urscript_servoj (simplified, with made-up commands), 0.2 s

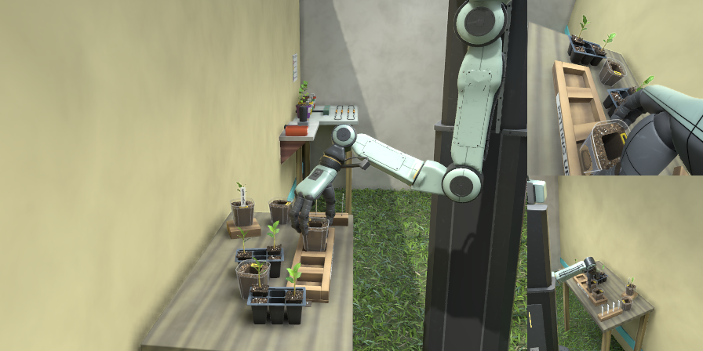R joints 83 -4 117 31 -92 -53, 238 -372 105, -1 -1 -100, 92 -40 0, 79, tips 20 8 148, 31 105 150, 8 107 150, -14 51 67. Torso joints 708. Base. Camera 1457 215 633, -82 -51 -27, -52 85 -3
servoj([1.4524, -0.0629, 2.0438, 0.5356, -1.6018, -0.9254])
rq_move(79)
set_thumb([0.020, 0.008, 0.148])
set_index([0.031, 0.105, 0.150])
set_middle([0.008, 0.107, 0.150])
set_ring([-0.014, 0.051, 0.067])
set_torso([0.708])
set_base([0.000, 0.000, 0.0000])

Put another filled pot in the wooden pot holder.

servoj([1.4527, -0.0737, 2.0087, 0.5358, -1.5612, -0.9492])
rq_move(112)
set_thumb([0.020, 0.016, 0.148])
set_index([0.031, 0.103, 0.150])
set_middle([0.008, 0.101, 0.149])
set_base([0.000, 0.000, 0.0002])
